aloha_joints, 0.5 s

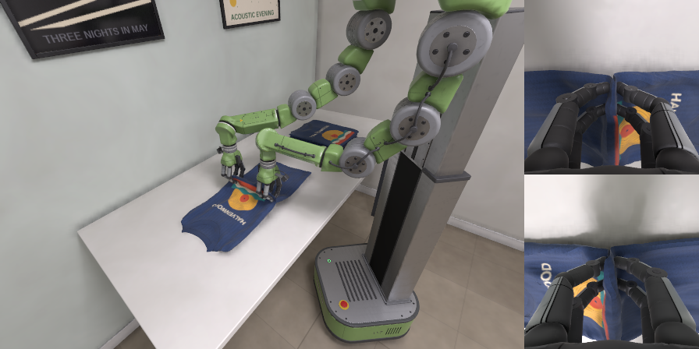R joints -1 24 25 36 150 101 -76, 612 -182 60, 3 3 -100, -70 -71 -4, 3, tips 18 -10 144, 18 9 144, -18 10 144, -18 -10 144. L joints -32 8 21 69 138 119 37, 462 -35 60, 3 2 -100, 70 71 3, 3, tips 19 10 144, 18 -9 144, -18 -10 144, -18 10 144. Torso joints 821. Base. Camera 486 722 694, 0 -82 -57, -100 6 -8
[-0.567, 0.132, 0.365, 1.202, 2.407, 2.073, 0.653, 0.02, 0.019, 0.010, 0.144, 0.018, -0.009, 0.144, -0.018, -0.010, 0.144, -0.018, 0.010, 0.144, -0.017, 0.426, 0.441, 0.627, 2.622, 1.764, -1.323, 0.02, 0.018, -0.010, 0.144, 0.018, 0.009, 0.144, -0.018, 0.010, 0.144, -0.018, -0.010, 0.144, 0.821, 0.000, 0.000, 0.000]

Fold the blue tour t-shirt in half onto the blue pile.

[-0.593, 0.074, 0.501, 1.262, 2.221, 2.281, 0.534, 0.00, 0.019, -0.019, 0.126, 0.018, 0.031, 0.114, -0.018, 0.031, 0.113, -0.018, -0.031, 0.113, 0.001, 0.311, 0.611, 0.734, 2.582, 1.934, -1.415, 0.00, 0.018, 0.020, 0.125, 0.018, -0.031, 0.114, -0.018, -0.031, 0.113, -0.018, 0.032, 0.113, 0.821, 0.000, 0.000, 0.000]
